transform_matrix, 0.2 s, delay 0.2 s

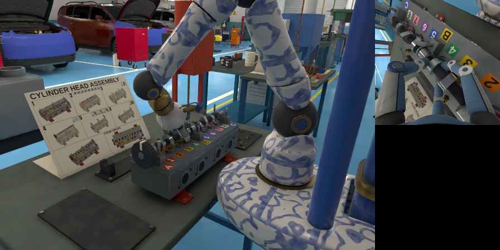R 377 39 157, 1 -67 -74, 0 74 -67, 21, tips 0 -26 143, 9 11 146, -12 11 147. Base. Camera -86 712 507, 52 -77 -37, -82 -57 2
matrix: -1.000 -0.005 0.010 0.377 -0.010 0.743 -0.669 0.039 -0.004 -0.669 -0.743 0.157; gripper: 0.021; thumb: 0.000 -0.026 0.143; index: 0.009 0.011 0.146; middle: -0.012 0.011 0.147
base: 0.000 0.000 0.000

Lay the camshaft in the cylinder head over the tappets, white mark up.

matrix: -1.000 -0.003 0.011 0.377 -0.009 0.746 -0.666 0.039 -0.006 -0.666 -0.746 0.158; gripper: 0.024; thumb: 0.000 -0.028 0.143; index: 0.010 0.011 0.146; middle: -0.013 0.011 0.147
